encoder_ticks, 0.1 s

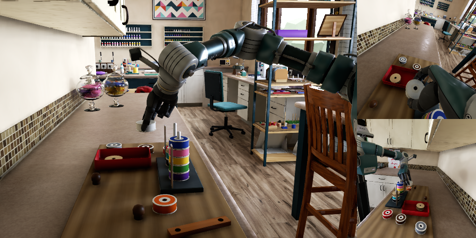R joints 113 15 -110 86 -106 98 -27, 637 -48 168, 39 8 -92, 19 -98 0, 49, tips 15 14 124, 24 77 126, 6 79 125, -10 42 56, -22 41 51. Torso joints 684. Base. Camera 373 745 366, 21 -95 -22, -98 -21 0
3329,2223,796,3026,847,3167,1736,49,15,14,124,24,77,126,6,79,125,-10,42,56,-22,41,51,684,0,0,2048

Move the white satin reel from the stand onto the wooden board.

3273,2147,782,2910,833,3151,1750,35,16,26,123,23,71,125,6,72,124,-10,42,56,-21,41,52,684,0,0,2048
